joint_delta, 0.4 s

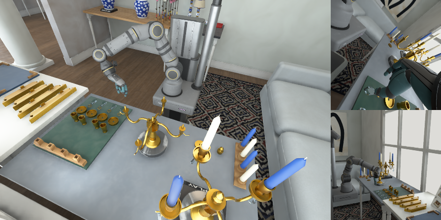R joints 81 22 38 95 21 86 -124, 349 -222 106, 5 4 -100, 25 97 5, 25, tips 13 14 105, 13 65 105, 5 37 62. Torso joints 393. Base. Camera 916 200 656, -69 -20 -70, -34 94 7

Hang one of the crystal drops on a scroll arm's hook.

R395633493431359502444501t500500500i500500500m500500500 B500500500
